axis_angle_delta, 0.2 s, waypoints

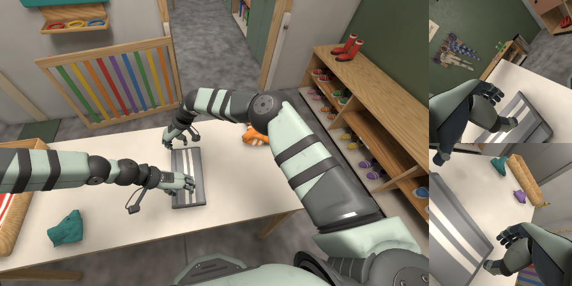R 575 34 84, 6 -17 -98, 6 98 -17, 44, tips 13 11 104, 18 68 106, 3 68 105, -11 68 102. L 382 38 85, 0 -17 -98, 6 98 -17, 44, tips 13 -11 105, 17 -68 105, 3 -68 105, -11 -68 102. Base. Head -12 54. Camera 127 -14 691, 57 -12 -81, -21 -98 0

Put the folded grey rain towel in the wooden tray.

right position: 0.0 -0.1 0.0; thumb: 0.0 0.0 0.0; index: 0.0 0.0 0.0; middle: 0.0 0.0 0.0; ring: 0.0 0.0 0.0
left position: 0.0 0.0 0.0; gripper: 4.4; thumb: 0.0 0.0 0.0; index: 0.0 0.0 0.0; middle: 0.0 0.0 0.0; ring: 0.0 0.0 0.0
base: 0.0 0.0 0.0
